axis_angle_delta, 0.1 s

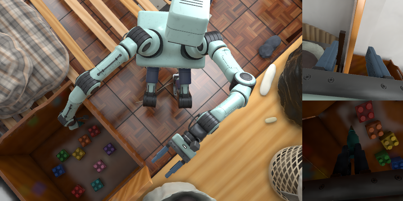R 323 -543 326, 0 2 -100, 91 41 1, 13. L 524 -59 1060, 71 -70 -8, -70 -71 4, 58. Camera 463 -113 2103, -16 1 -99, -4 100 1

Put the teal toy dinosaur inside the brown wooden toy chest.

right position: -0.4 -0.4 -4.6; rotation: -0.72 -0.70 0.03 0.6; gripper: 0.0
left position: 0.0 0.0 0.0
